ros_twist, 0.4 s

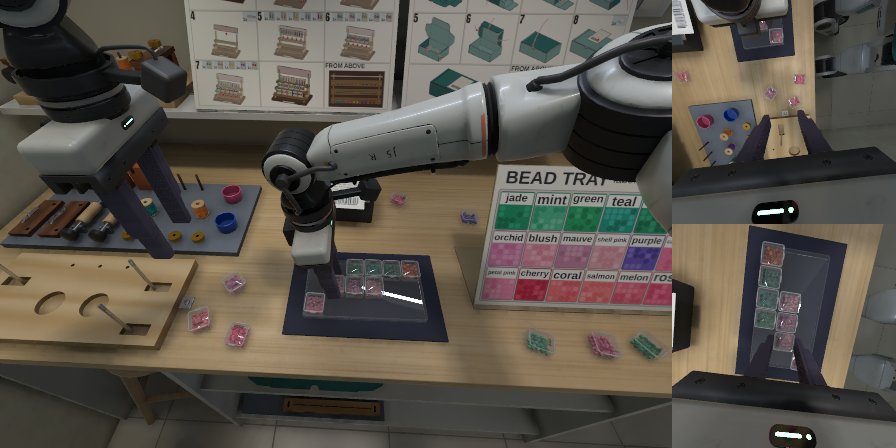R 433 7 35, -1 -17 -98, -100 3 0, 38. L 400 221 203, 0 0 -100, -100 0 0, 51. Base. Camera 150 1 482, 69 1 -72, 1 -100 0

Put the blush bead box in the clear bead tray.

right_twist: {linear: {x: 0.000, y: 0.000, z: 0.000}, angular: {x: 0.00, y: 0.00, z: 0.00}}
right_gripper: {position: 0.053}
left_twist: {linear: {x: 0.000, y: 0.000, z: 0.000}, angular: {x: 0.00, y: 0.00, z: 0.00}}
left_gripper: {position: 0.051}
cmd_vel: {linear: {x: 0.000, y: 0.000}, angular: {z: 0.000}}
